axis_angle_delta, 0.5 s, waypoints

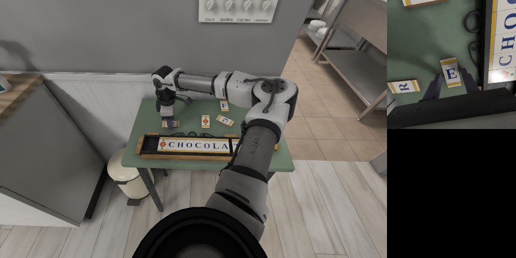R 757 151 20, 0 0 -100, -99 -13 0, 46. Camera 247 7 594, 64 5 -77, 8 -100 0

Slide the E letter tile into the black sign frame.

position: 0.0 0.0 -0.4; rotation: 0.13 -0.19 -0.97 0.4; gripper: 2.3
